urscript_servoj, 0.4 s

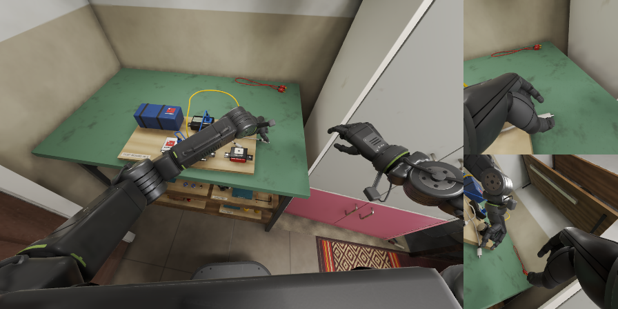R joints 69 106 -93 141 -42 -17 106, 428 -299 180, 69 11 -72, 60 46 65, 19, tips 13 18 104, 13 61 106, 5 37 62, -8 33 55, -18 33 50. L joints 54 3 -64 77 32 -57 68, 568 -158 51, -7 -51 -86, -99 13 0, 19, tips 13 -18 105, 13 -61 105, 6 -37 62, -8 -34 55, -18 -33 50. Torso joints 670. Base. Head -3 53. Camera 127 -6 532, 60 -3 -80, -5 -100 0
servoj([1.2071, 1.8512, -1.6222, 2.4542, -0.7370, -0.2942, 1.8572]) # right
rq_move(196) # right
set_thumb([0.013, 0.018, 0.104]) # right
set_index([0.013, 0.061, 0.106]) # right
set_middle([0.005, 0.037, 0.062]) # right
set_ring([-0.008, 0.033, 0.055]) # right
set_little([-0.018, 0.033, 0.050]) # right
servoj([0.9504, 0.0573, -1.1249, 1.3526, 0.5632, -0.9940, 1.1946]) # left
rq_move(195) # left
set_thumb([0.013, -0.018, 0.105]) # left
set_index([0.013, -0.061, 0.105]) # left
set_middle([0.006, -0.037, 0.062]) # left
set_ring([-0.008, -0.034, 0.055]) # left
set_little([-0.018, -0.033, 0.050]) # left
set_torso([0.670])
set_base([0.000, 0.000, 0.0000])
set_head([-0.0491, 0.9280])

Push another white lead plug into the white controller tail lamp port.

servoj([1.2090, 1.8507, -1.6244, 2.4534, -0.7400, -0.2939, 1.8595]) # right
set_thumb([0.013, 0.017, 0.105]) # right
set_ring([-0.008, 0.034, 0.055]) # right
servoj([0.9334, 0.0577, -1.1388, 1.3316, 0.5480, -0.9600, 1.1970]) # left
rq_move(194) # left
set_thumb([0.013, -0.017, 0.105]) # left
set_index([0.013, -0.062, 0.105]) # left
set_middle([0.005, -0.036, 0.062]) # left
set_ring([-0.009, -0.034, 0.056]) # left
set_base([0.000, 0.000, 0.0001])
set_head([-0.0461, 0.9280])
